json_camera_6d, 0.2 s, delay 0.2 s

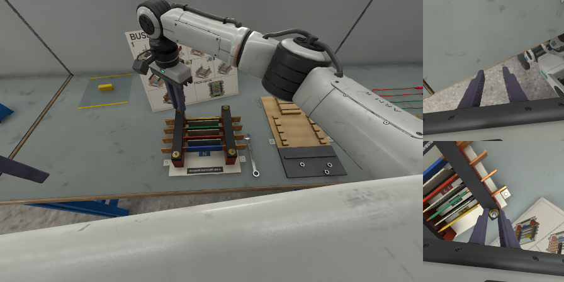R -117 -125 534, 0 53 85, -78 -54 33, 21. L -420 76 340, 0 53 85, 97 22 -13, 41. Base. Camera 470, 0 -53 -85
{"right": {"position": [-0.117, -0.125, 0.534], "rotation": [-0.631, 0.659, -0.410, -0.775, -0.536, 0.334], "gripper": 0.021}, "left": {"position": [-0.420, 0.076, 0.340], "rotation": [0.255, -0.819, 0.514, 0.967, 0.218, -0.133], "gripper": 0.041}, "base": [0.000, 0.000, 0.000]}

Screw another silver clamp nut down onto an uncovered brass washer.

{"right": {"position": [-0.118, -0.131, 0.524], "rotation": [-0.627, 0.661, -0.412, -0.779, -0.532, 0.331], "gripper": 0.021}, "left": {"position": [-0.420, 0.076, 0.340], "rotation": [0.255, -0.818, 0.515, 0.967, 0.218, -0.132], "gripper": 0.041}, "base": [0.000, 0.000, 0.000]}
